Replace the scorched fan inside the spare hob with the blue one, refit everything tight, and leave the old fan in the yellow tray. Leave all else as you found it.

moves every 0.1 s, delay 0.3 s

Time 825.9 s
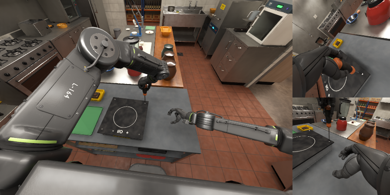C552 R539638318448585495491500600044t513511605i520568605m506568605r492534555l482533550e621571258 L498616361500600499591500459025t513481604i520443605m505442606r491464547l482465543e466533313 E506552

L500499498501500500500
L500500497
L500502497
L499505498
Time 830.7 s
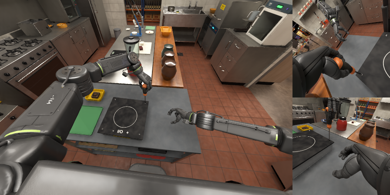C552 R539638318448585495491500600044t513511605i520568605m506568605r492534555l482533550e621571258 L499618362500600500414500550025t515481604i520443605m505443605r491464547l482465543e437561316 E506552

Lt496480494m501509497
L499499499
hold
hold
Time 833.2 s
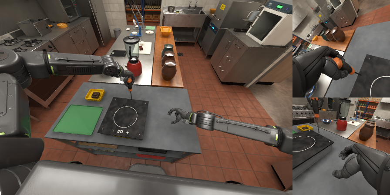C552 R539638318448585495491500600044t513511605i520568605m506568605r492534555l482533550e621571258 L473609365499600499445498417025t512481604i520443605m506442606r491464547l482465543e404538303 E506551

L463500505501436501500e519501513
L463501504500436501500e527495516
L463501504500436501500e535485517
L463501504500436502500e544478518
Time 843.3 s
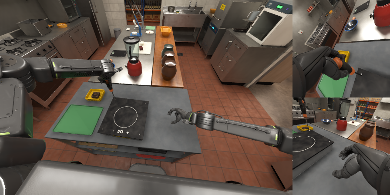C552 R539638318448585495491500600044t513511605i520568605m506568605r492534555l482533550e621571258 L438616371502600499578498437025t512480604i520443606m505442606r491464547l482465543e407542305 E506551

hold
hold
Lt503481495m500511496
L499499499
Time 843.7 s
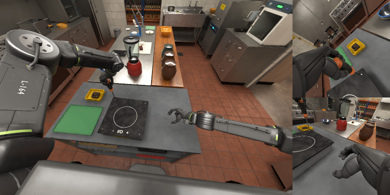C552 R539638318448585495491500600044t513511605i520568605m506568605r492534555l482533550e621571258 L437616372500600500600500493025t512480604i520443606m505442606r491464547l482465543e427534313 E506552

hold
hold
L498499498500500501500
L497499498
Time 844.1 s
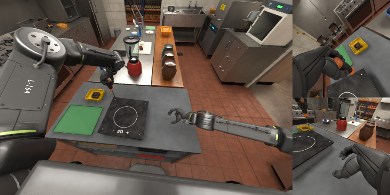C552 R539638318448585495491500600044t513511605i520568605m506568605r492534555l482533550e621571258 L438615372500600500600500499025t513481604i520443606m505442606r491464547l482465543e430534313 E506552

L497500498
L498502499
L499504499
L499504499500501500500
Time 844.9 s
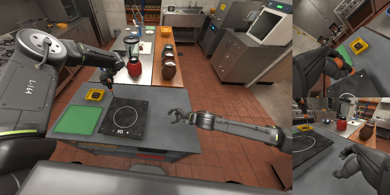C552 R539638318448585495491500600044t513511605i520568605m506568605r492534555l482533550e621571258 L437616372499600500600501498025t514481604i520443606m505442606r491464547l482465543e430534314 E506552

L501503495500545500500e465494486
L501503494499554499500t500481494e449504480
L501503495499559499500e437518474
L500503497500562499500e434528469
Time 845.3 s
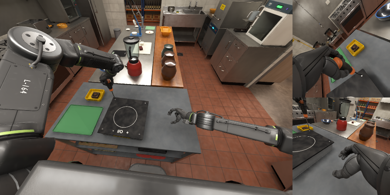C552 R539638318448585495491500600044t513511605i520568605m506568605r492534555l482533550e621571258 L437617372499600500598501480025t514481604i520443606m505443606r491464547l482465543e426532313 E506552

L499502498501562499500e436536465
L499502499501563499500e443538463
L498502499501563500500
L497502499501562500500
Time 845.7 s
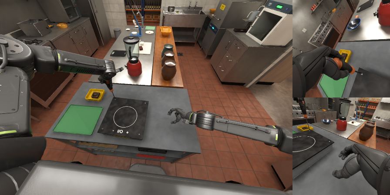C552 R539638319448585495490500600044t513511605i520568605m506568605r492534555l482533550e621571259 L438617371500600499569500427025t514481604i520443605m505443605r491464547l482465543e409535306 E506552

L497502498501561500500e478514479
L497502499501559499500
L498502500501557499500
L497502501502555499500
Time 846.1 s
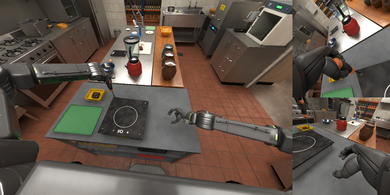C552 R539638319448585495491500600044t513511605i520568605m506568605r492534555l482533550e621571259 L438617371500600499507499400025t514481604i520444605m505443605r491464547l482465543e394544295 E506552

L498502501502556499500
L499502500501559498500t499480495i500508498m500509497
L501501500501561497500
L502501499500563497500
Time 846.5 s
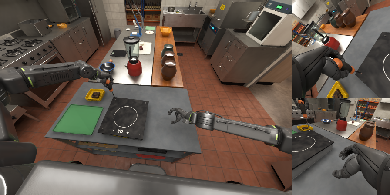C552 R539638319448585495491500600044t513511605i520568605m506568605r492534555l482533550e621571259 L438617371498600499446498416025t514481604i520444605m505443605r491464547l482465543e390547292 E506552

L502501499500560497500
L502502498500555498500e547513536
L502502497500543498500
L501501497t502480494i498507498e529501520
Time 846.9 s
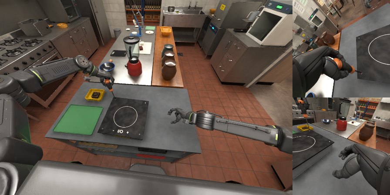C552 R539638319448585495491500600044t513511605i520568605m506568605r492534555l482533550e621571259 L437617372499600500406499465025t512481604i521444605m505443605r491464547l482465543e395555297 E506552

L500501498500513500500
hold
hold
hold
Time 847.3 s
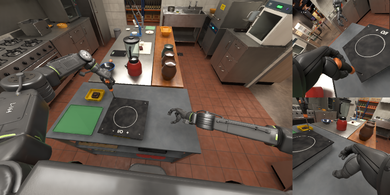C552 R539638318448585495491500600044t513511605i520568605m506568605r492534555l482533550e621571258 L437617371501600500401501515025t511481604i521444605m505442605r491464547l482465543e407558306 E506551

Lt503481495i499509498
L500499498500499500500
L500495498500497500500
L500493498500491500500
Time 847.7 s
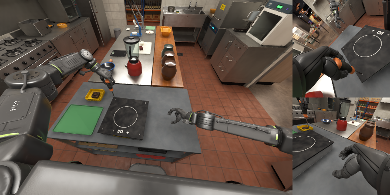C552 R539638318448585495491500600044t513511605i520568605m506568605r492534555l482533550e621571258 L438617371500600500402500519025t512481604i521444605m505442605r491464547l482465543e409558307 E506552

L499493499500481500500
L499494499500466500500
L499495499500449500500e460487468
L499495498501437500500e459480466
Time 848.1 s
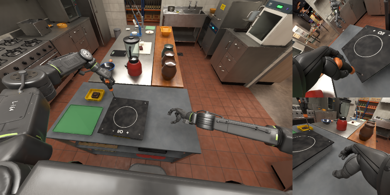C552 R539638318448585495491500600044t513511605i520568605m506568605r492534555l482533550e621571258 L438616371500600500401500516025t513481604i521444606m505442605r491464547l482465543e407557306 E506552

L500495498501432499500e467474468
L501495498502433498500e479469478
L503495498502438498500e489471486
L503496498502442498500e495484493
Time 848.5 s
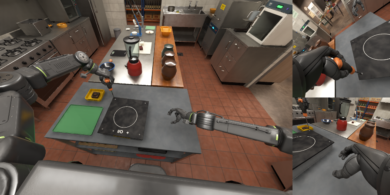C552 R539638318448585495491500600044t513511605i520568605m506568605r492534555l482533550e622571258 L437615371498600499405498469025t513481604i521444606m505442605r491464547l482465543e396553297 E506552

L503496498502441498500e498501498
L502495500502435499500
L500494502503430499500
L499493504504426500500e527500528
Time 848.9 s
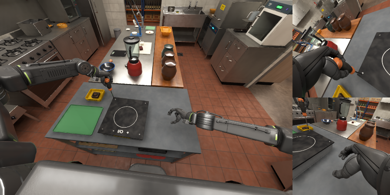C552 R539638318448585495490500600044t513511605i520568605m506568605r492534555l482533550e621571258 L437614371498600498448498415025t513481604i521444606m505442605r491464547l482465543e390545291 E506552

L499494503503425501500e537495535
L500494502502425501500e551482541
L500495500501425502500e563471542
L500495499500425502500t503480494i498509497e577462541
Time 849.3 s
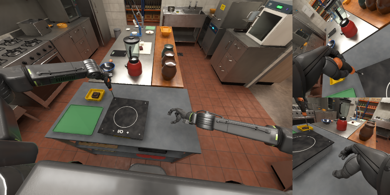C552 R539638318448585495491500600044t513511605i520568605m506568605r492534555l482533550e622571258 L437614371501600498518498402025t513481604i521444606m505442605r491464547l482465543e393546294 E506551

L499493499500432503500e580463534
L498491500500443503500e574471525
L499491501501460502500e555482515
L499493501501476501500e535492509
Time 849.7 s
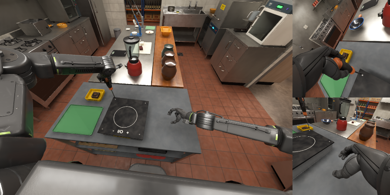C552 R539638318448585495491500600044t513511605i520568605m506568605r492534555l482533550e621571258 L437613372502600499584498446025t513481604i521444606m505442605r491464547l482465543e410539306 E506552

Le517498504
L499497499
hold
Lt501481495
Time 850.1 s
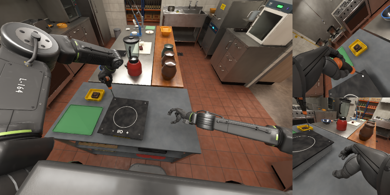C552 R539638318448585495491500600044t513511605i520568605m506568605r492534555l482533550e621571258 L436611372500600500600500495025t514481604i521443605m505442605r491464547l482465543e428531312 E506552

hold
L501502497
L501506495
L502510494
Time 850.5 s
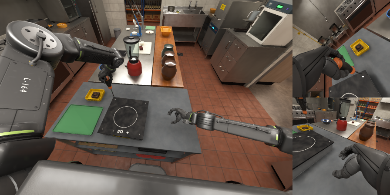C552 R539638318448585495491500600044t513511605i520568605m506568605r492534555l482533550e621571258 L437611372500600500600500499025t514481604i521443605m505442605r491464547l482465543e430530313 E506552

L502511493
L502509494
hold
hold
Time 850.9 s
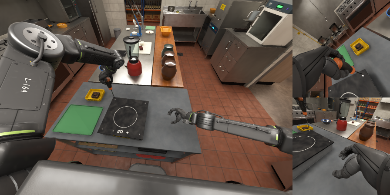C552 R539638318448585495491500600044t513511605i520568605m506568605r492534555l482533550e621571258 L437613371499600500600501499025t514481604i521443605m505442605r491464547l482465543e430531313 E506552

L500500498
hold
hold
L499501498501500499500
L499503498
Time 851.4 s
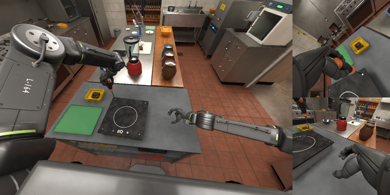C552 R539638318448585495491500600044t513511605i520568605m506568605r492534555l482533550e621571258 L438615370500600500600500499025t514481604i521443605m505442605r491464547l482465543e430532313 E506552

L499505498t500481495
L500505499
L500504499
hold
hold
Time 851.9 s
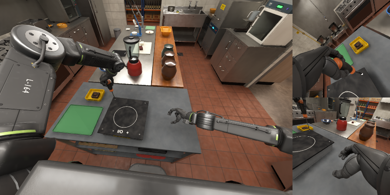C552 R539638318448585495491500600044t513511605i520568605m506568605r492534555l482533550e621571258 L438616370500600500600500499025t514481604i521443605m505442605r491464547l482465543e429532313 E506551

hold
hold
L499501500500505500500
L498501500500511500500
L498501500500521500500
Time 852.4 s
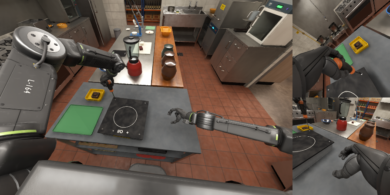C552 R539638318448585495491500600044t513511605i520568605m506568605r492534555l482533550e621571258 L438617370500600501600500499025t513481604i521444605m505442605r491464547l482465543e429533313 E506552

L498502499499532500500e477495491
L498502499499544500500e460503486
L499502499500554499500e445512480
L499501499500559499500e437521474
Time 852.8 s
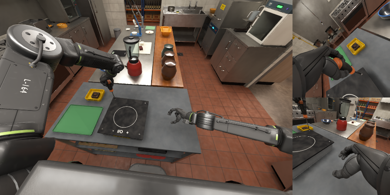C552 R539638318448585495491500600044t513511605i520568605m506568605r492534555l482533550e621571258 L437617371500600501599500485025t513481604i521444605m505442605r491464547l482465543e428532313 E506552

L500501499501562499500e435531469
L499500499501562499500e438537465
L498500499501562500500e447532464
L497500499502562500500
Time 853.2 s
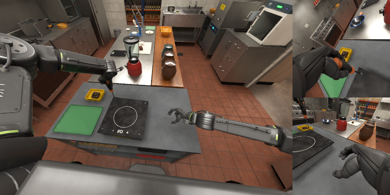C552 R539638318448585495490500600044t513511605i520568605m506568605r492534555l482533550e621571258 L438617371501600499575499433025t513481604i521444605m505443605r491464547l482465543e413534308 E506552

L498500498501563500500
L499500498501561499500e479513480
L499500499501559499500
L498500500502558499500
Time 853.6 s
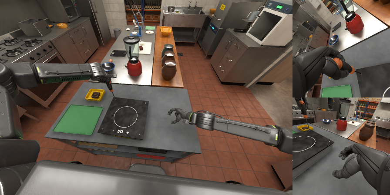C552 R539638318448585495491500600044t513511605i520568605m506568605r492534555l482533550e621571258 L438617371500600498516498401025t513481604i521444605m505443605r491464547l482465543e396543297 E506552

L498500501502557499500
L499500501502558498500
L500500501501560498500t502480494
L501500500501562497500
